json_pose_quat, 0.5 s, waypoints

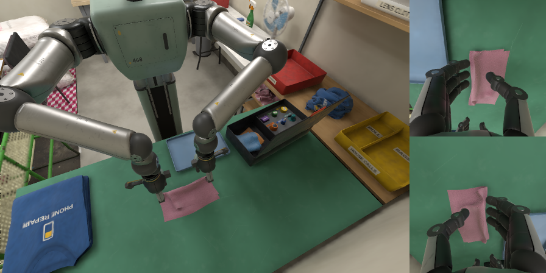R 524 -119 105, 0 0 -100, -100 0 0, 32, tips 0 -25 145, 23 23 147, 0 24 146, -23 24 147. L 515 73 105, -1 0 -100, 100 2 -1, 30, tips 0 25 145, 23 -23 147, 0 -23 147, -23 -23 147. Base. Camera 828 -50 820, -55 21 -81, 36 93 0
{"right": {"position": [0.524, -0.119, 0.105], "rotation": [0.001, 0.708, -0.706, -0.001], "gripper": 0.032, "thumb": [0.000, -0.025, 0.145], "index": [0.023, 0.023, 0.147], "middle": [0.000, 0.024, 0.146], "ring": [-0.023, 0.024, 0.147]}, "left": {"position": [0.515, 0.073, 0.105], "rotation": [0.004, -0.698, -0.716, 0.005], "gripper": 0.030, "thumb": [0.000, 0.025, 0.145], "index": [0.023, -0.023, 0.147], "middle": [0.000, -0.023, 0.147], "ring": [-0.023, -0.023, 0.147]}, "base": [0.000, 0.000, 0.000]}

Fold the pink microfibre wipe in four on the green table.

{"right": {"position": [0.522, -0.116, 0.099], "rotation": [0.009, 0.708, -0.706, -0.008], "gripper": 0.071, "thumb": [0.000, -0.047, 0.145], "index": [0.023, 0.045, 0.147], "middle": [0.000, 0.045, 0.146], "ring": [-0.023, 0.045, 0.147]}, "left": {"position": [0.518, 0.074, 0.106], "rotation": [0.006, -0.655, -0.756, 0.002], "gripper": 0.060, "thumb": [0.000, 0.039, 0.145], "index": [0.023, -0.038, 0.147], "middle": [0.000, -0.038, 0.147], "ring": [-0.023, -0.038, 0.147]}}
